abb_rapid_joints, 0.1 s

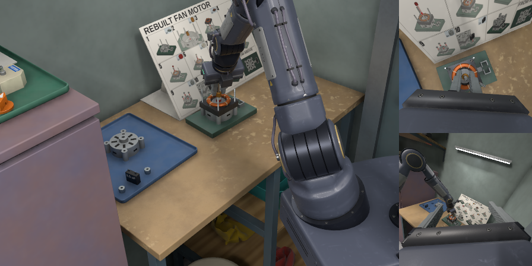R joints 11 -26 5 119 71 62 62, 349 -121 489, 55 83 -7, 78 -48 39, 110. L joints -19 35 -29 101 -7 19 2, 569 248 104, 44 2 -90, 4 -100 0, 17. Torso joints 570. Base. Camera -668 588 857, 80 -18 -58, -25 -97 -5
T_ROB_R: MoveAbsJ [10.7,-25.7,4.7,119.3,70.6,61.5,62.3], vmax, fine, tool0;
T_ROB_R: g_MoveTo 110.0;
T_ROB_L: MoveAbsJ [-18.6,35.2,-28.7,100.6,-6.8,19.4,2.1], vmax, fine, tool0;
T_ROB_L: g_MoveTo 17.1;
Set_torso [569.7];
Set_base [0.0,0.0,0.0];

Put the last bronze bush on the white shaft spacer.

T_ROB_R: MoveAbsJ [10.7,-25.7,4.7,119.3,70.6,61.5,62.4], vmax, fine, tool0;
T_ROB_L: MoveAbsJ [-18.4,35.4,-28.7,100.5,-6.7,19.5,2.0], vmax, fine, tool0;
T_ROB_L: g_MoveTo 29.8;
